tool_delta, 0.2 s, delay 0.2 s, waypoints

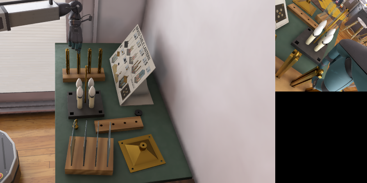R -199 927 1300, -1 100 0, 22 0 -98, 6, tips 15 29 122, 16 63 122, 6 37 86, -8 32 78, -18 32 70. Base. Camera 1906, 10 67 73, 99 -15 0

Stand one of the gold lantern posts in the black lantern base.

R500500507500501500495t500504500i500500500m500499499r500500500l500500500 B501500500
